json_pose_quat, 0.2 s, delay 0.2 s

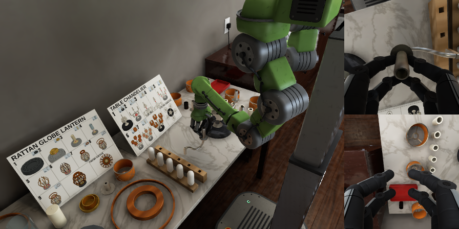R 393 -509 328, 0 0 -100, 0 100 0, 22, tips 18 -19 147, 18 19 147, -18 19 147, -18 -19 147. L 339 119 163, 0 1 -100, 27 96 1, 13, tips 18 14 147, 18 -15 146, -18 -5 146, -18 5 146. Base. Camera -187 847 923, 57 -58 -58, -75 -65 -8
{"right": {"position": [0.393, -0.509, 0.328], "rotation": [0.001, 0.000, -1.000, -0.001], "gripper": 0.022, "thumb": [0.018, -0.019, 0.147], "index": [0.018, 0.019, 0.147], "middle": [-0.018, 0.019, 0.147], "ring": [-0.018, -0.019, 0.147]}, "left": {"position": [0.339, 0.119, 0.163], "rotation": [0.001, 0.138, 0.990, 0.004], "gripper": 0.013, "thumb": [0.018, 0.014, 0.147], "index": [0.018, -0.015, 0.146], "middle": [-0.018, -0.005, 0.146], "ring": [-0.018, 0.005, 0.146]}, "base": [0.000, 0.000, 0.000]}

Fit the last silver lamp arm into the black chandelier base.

{"right": {"thumb": [0.018, -0.020, 0.146]}, "left": {"position": [0.336, 0.091, 0.184], "rotation": [-0.001, 0.433, 0.901, 0.003], "gripper": 0.000, "thumb": [0.018, -0.002, 0.139], "index": [0.018, 0.006, 0.137], "middle": [-0.018, 0.016, 0.134], "ring": [-0.018, -0.016, 0.134]}}
